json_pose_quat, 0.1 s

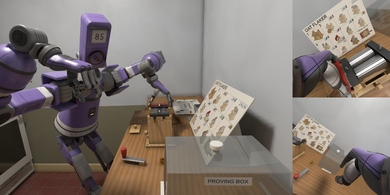R 485 -340 320, 19 9 -98, 89 41 21, 17, tips 15 24 124, 15 69 125, 7 43 74, -10 40 66. L 452 126 152, -14 -13 -98, -85 -49 19, 96, tips 15 11 123, 20 -100 126, 3 -100 125, -12 -95 121. Base. Camera 911 -657 437, -55 79 -25, 83 56 -6
{"right": {"position": [0.485, -0.340, 0.320], "rotation": [0.056, 0.535, 0.839, 0.087], "gripper": 0.017, "thumb": [0.015, 0.024, 0.124], "index": [0.015, 0.069, 0.125], "middle": [0.007, 0.043, 0.074], "ring": [-0.010, 0.040, 0.066]}, "left": {"position": [0.452, 0.126, 0.152], "rotation": [0.091, 0.862, -0.497, -0.030], "gripper": 0.096, "thumb": [0.015, 0.011, 0.123], "index": [0.020, -0.100, 0.126], "middle": [0.003, -0.100, 0.125], "ring": [-0.012, -0.095, 0.121]}, "base": [0.000, 0.000, 0.000]}

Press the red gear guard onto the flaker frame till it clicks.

{"right": {"position": [0.487, -0.340, 0.319], "rotation": [0.055, 0.535, 0.839, 0.087], "thumb": [0.015, 0.025, 0.124], "middle": [0.006, 0.043, 0.074], "ring": [-0.010, 0.040, 0.065]}, "left": {"position": [0.450, 0.127, 0.133], "rotation": [0.088, 0.862, -0.497, -0.035], "gripper": 0.081, "thumb": [0.018, -0.055, 0.118], "index": [0.020, -0.066, 0.128], "middle": [0.004, -0.077, 0.123]}}
